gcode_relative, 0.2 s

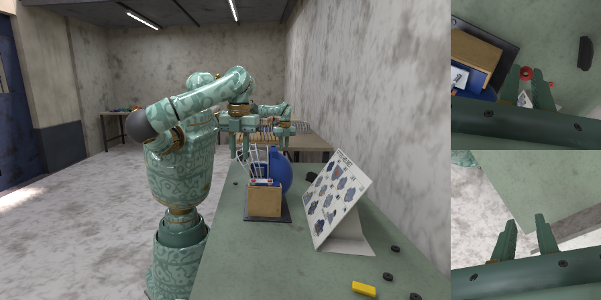R 454 -360 1116, 0 0 -100, 100 0 0, 27. L 485 305 973, 1 0 -100, 87 49 1, 18. Base. Camera 689 -1061 1327, -36 90 -26, 93 37 -2

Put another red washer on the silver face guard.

T2 G91 G1 X-25.2 Y-36.9 Z18.1 A0.1 B-0.1 C-3.1 S0.0
